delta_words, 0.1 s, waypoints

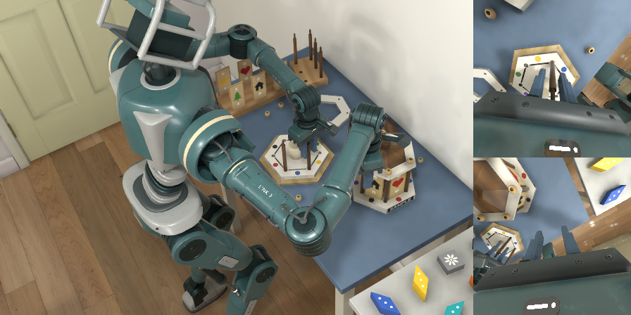R 183 1171 947, 0 100 0, 14 0 -99, 36. L 57 1310 1173, 0 100 0, -78 0 -63, 26. Base. Camera 1413, -9 74 66, 99 12 0

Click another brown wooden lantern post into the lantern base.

R up 1 tipaway 0 L left 1 up 14 tipaway 0 open 4 B500500500
